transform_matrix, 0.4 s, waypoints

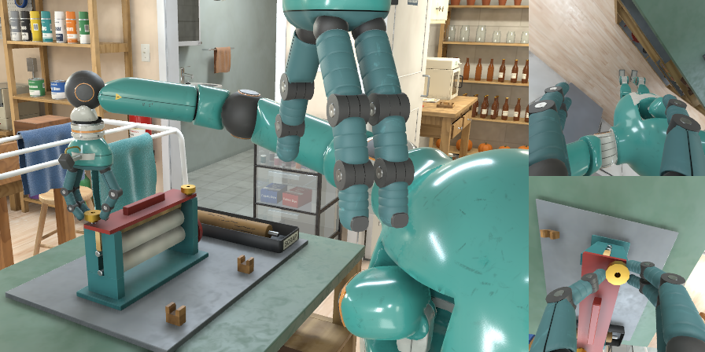R 490 -548 1055, 1 0 -100, 87 -49 0, 28, tips 0 -23 145, 12 21 147, -12 21 147. L 316 195 1325, 0 0 -100, 0 -100 0, 126, tips 0 75 145, 12 -74 147, -12 -74 147. Base. Camera 449 521 1416, -26 -93 -27, -96 27 1
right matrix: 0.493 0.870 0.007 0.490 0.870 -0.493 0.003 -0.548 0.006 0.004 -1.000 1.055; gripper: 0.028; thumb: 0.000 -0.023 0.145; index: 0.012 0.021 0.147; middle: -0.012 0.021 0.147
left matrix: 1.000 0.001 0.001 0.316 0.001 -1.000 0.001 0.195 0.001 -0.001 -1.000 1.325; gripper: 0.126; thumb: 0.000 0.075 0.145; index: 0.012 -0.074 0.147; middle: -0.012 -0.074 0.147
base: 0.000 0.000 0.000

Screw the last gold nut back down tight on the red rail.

right matrix: 0.925 0.379 0.006 0.491 0.379 -0.925 0.003 -0.546 0.006 0.000 -1.000 1.055; gripper: 0.008; thumb: 0.000 0.010 0.128; index: 0.012 -0.005 0.135; middle: -0.012 -0.005 0.135
base: 0.000 0.000 0.001
